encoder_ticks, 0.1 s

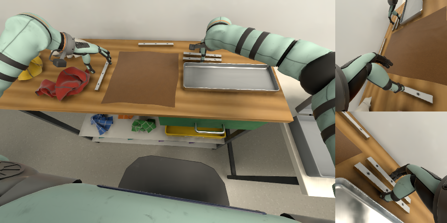R joints 86 34 -78 70 71 -69 82, 665 -71 863, 0 0 -100, 100 4 0, 46, tips 13 12 105, 17 70 106, 4 72 106. L joints 28 72 -8 108 107 -80 10, 493 336 928, 0 0 -100, -76 64 0, 61, tips 13 -4 105, 18 -76 106, 3 -79 105. Torso joints 212. Base. Head 8 55. Camera 146 12 1312, 43 8 -90, 14 -99 -2
3025,2435,1165,2842,2857,1262,2984,46,13,12,105,17,70,106,4,72,106,2366,2868,1952,3274,3265,1140,2166,61,13,-4,105,18,-76,106,3,-79,105,212,0,0,2048,2138,2674

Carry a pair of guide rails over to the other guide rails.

3022,2433,1164,2837,2856,1265,2982,29,14,28,103,18,60,105,4,64,105,2390,2848,1950,3214,3344,1094,2043,57,13,-5,105,18,-75,106,3,-74,105,214,0,0,2048,2140,2674
